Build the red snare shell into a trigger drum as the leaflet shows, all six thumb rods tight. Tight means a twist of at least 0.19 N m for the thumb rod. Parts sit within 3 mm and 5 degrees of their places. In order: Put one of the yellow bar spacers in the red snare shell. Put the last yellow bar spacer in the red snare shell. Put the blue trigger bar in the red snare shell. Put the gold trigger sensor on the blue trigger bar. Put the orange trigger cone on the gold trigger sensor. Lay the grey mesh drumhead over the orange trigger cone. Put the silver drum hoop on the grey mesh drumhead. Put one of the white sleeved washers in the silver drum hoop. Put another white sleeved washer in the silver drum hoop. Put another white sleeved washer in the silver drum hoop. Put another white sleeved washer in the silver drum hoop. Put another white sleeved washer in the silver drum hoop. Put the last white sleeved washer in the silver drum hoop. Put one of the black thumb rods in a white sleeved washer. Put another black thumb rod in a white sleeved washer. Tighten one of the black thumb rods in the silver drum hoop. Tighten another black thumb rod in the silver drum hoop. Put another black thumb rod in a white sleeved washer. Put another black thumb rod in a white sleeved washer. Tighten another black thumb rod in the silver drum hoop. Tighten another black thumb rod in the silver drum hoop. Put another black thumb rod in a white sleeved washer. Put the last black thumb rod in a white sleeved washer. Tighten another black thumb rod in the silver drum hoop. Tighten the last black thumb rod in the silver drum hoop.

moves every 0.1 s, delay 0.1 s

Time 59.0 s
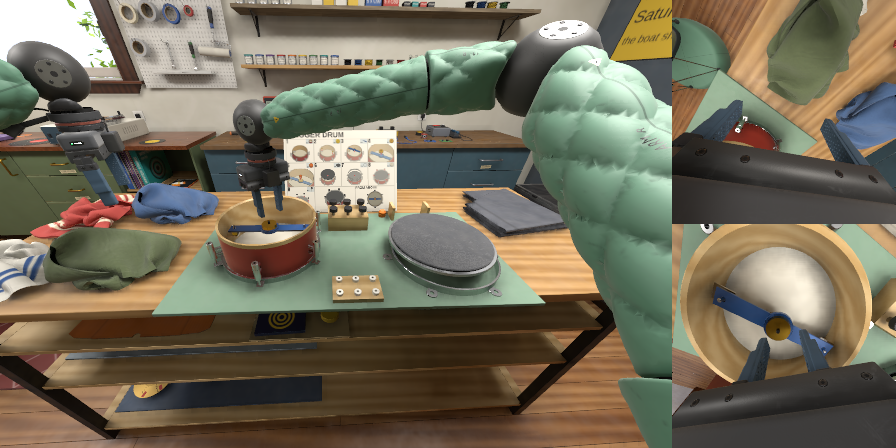C533 R458575382500600500573500569043e578498348 L380555367500600500452500588110e311542271 E501532

R549494525500487500500e533513500
R552498526500486500500e535517500
R552499527500486500500e535517499
R550500526500486500500e533517498
R550501526500486500500e530518498
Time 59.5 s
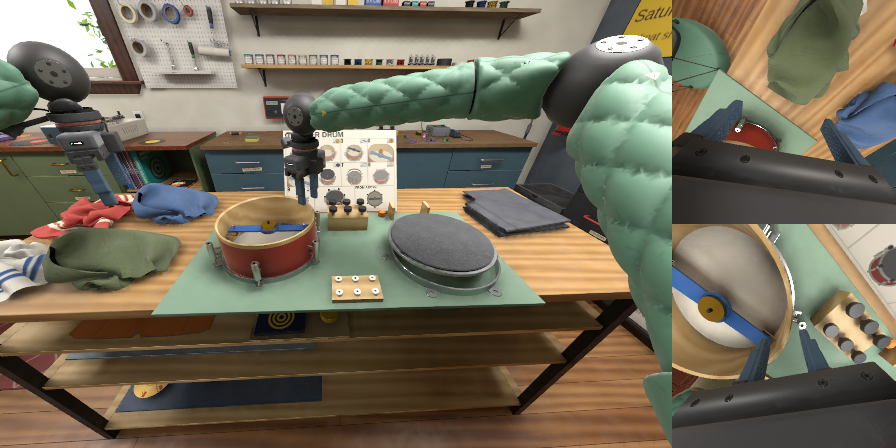C533 R483573395500600500554501584043e598502346 L380555367500600500452500588110e310542271 E501532

R551504527500486500500e529519498
R552507527500486500500
R551509526501486500500
R551509526501486500500
R549509525500487500500
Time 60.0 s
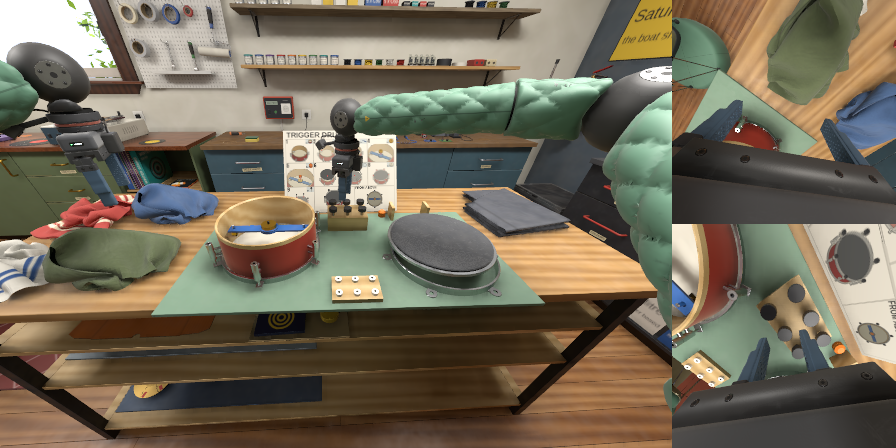C533 R510577410499600500531500595043e616511342 L380555367500600500452500588110e310542270 E501532

R550511526500487499500e519518497
R550513526500486499500e517518497
R548517525501486500500e515519498
R543521522500488500500
R531523516500492500500
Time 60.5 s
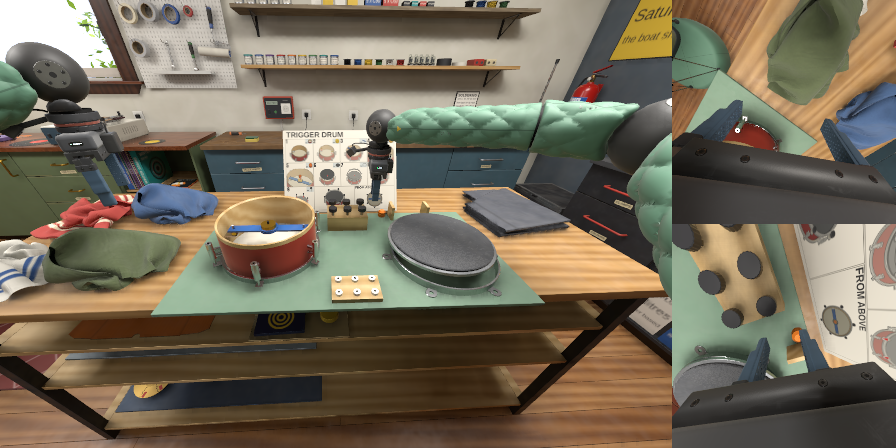C533 R535585423500600500506500600043e629519338 L380555367500600500452500588110e310542270 E501532

R519524509500495500500
R508518503
R503511500
R501505498
R500501499
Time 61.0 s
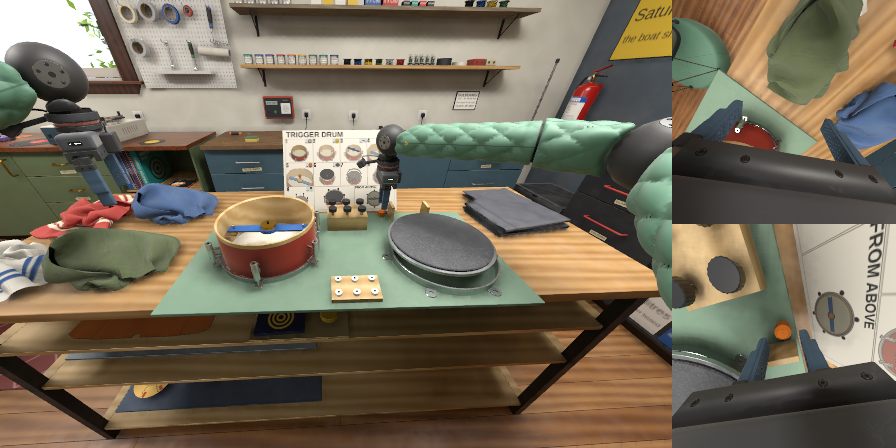C533 R542595427500600499500501600043e632526338 L379555367500600500452500588110e309542270 E501532

R501499499
R501499499
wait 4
R500498499
hold
hold
hold
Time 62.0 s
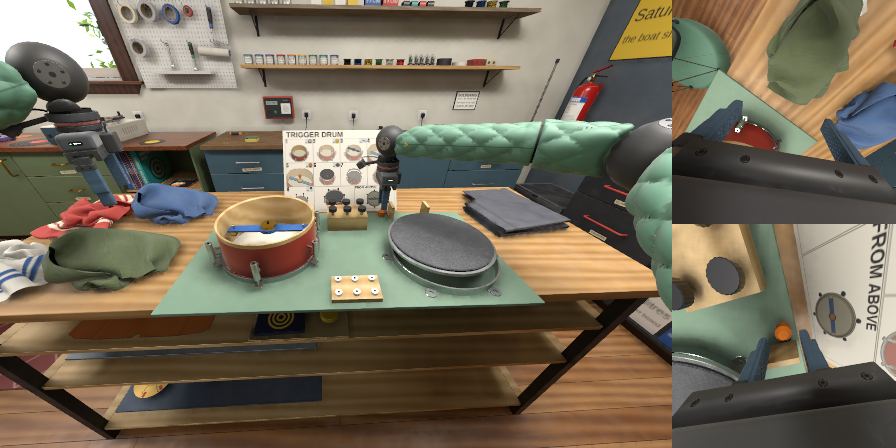C533 R542595427500600500500500600043e632526338 L380555367500600500452500588110e310542270 E501532

R501504498
R501509497
R501513498
R501513499
R501513499e493505506
R501509498e494504505
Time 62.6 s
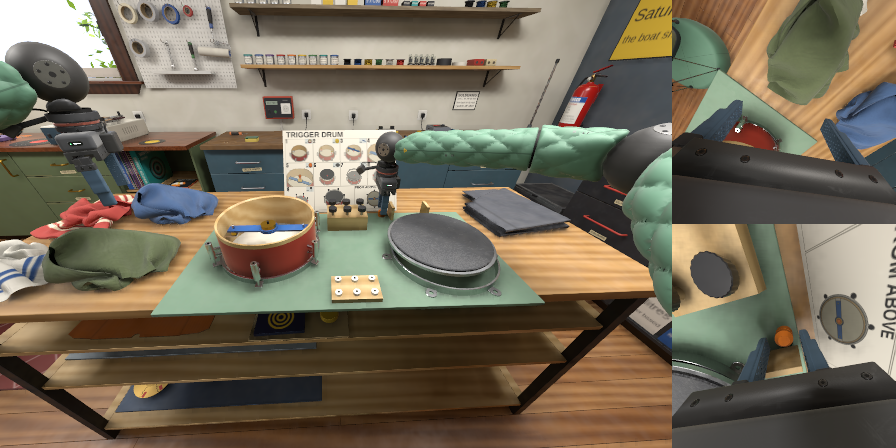C533 R542600426500600499500501600043e633529339 L380555367500600500452500588110e310542270 E501532

R500503498e494504505
Re495507505
R501499499
R501500499500500500497
R501499499
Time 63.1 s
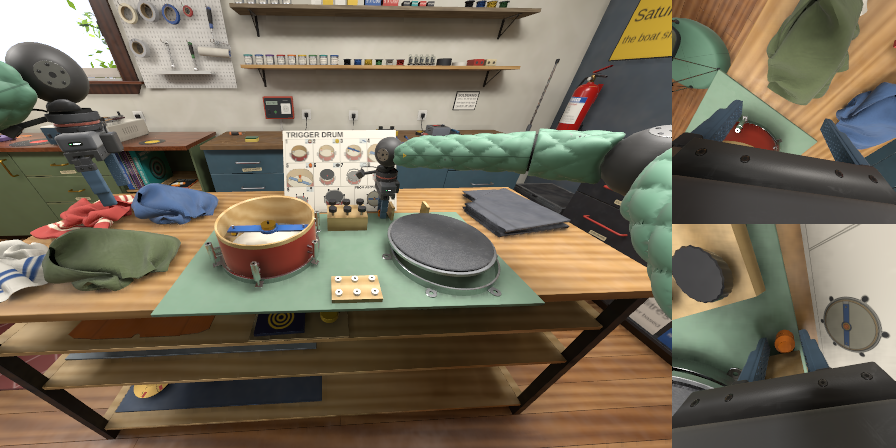C533 R542603426500600499500501600043e633529339 L380555367500600500452500588110e310542270 E501532

hold
R501498499501500500497
hold
R501499499500500500497
hold
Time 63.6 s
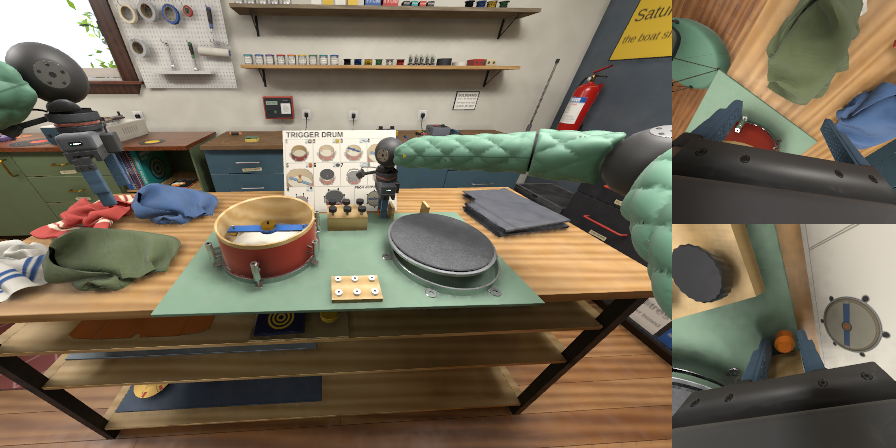C533 R542603426500600500500500600037e633529339 L380555367500600500452500588110e310542270 E501532

R501499499500500500497
R501498499
R501498499500500500497
hold
R501499499500500500497
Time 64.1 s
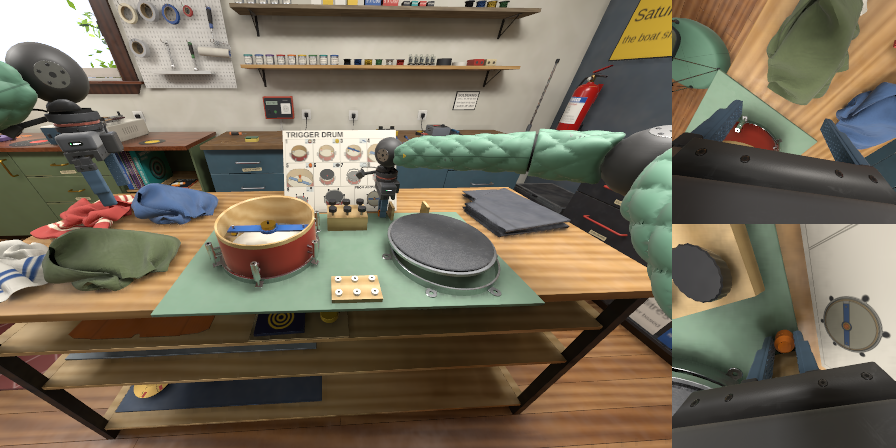C533 R542603426500600500500500600028e633529339 L380555367500600500452500588110e310542270 E501532

hold
R501499499500500500497
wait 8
R501490499
R501479499
R501465499
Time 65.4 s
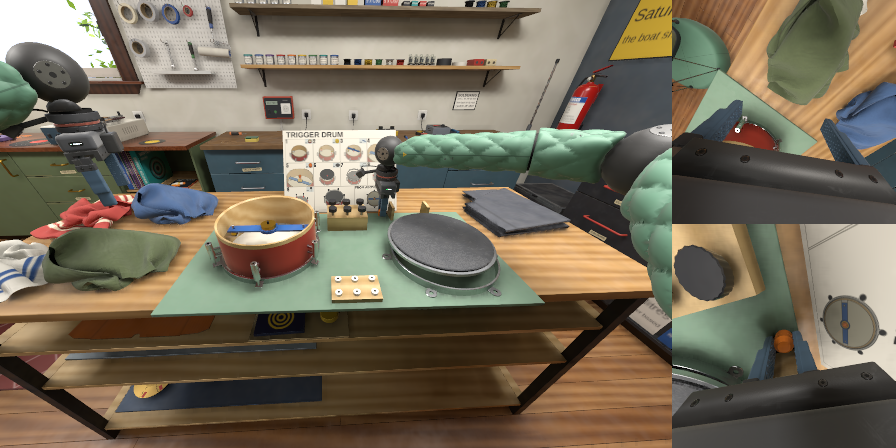C533 R542601426500600500500500600025e632529339 L380555367500600500452500588110e309542270 E501532

R498459498
R488457492e488482502
R476463485e484482504
R464471480e479486508
R456479476e476489510
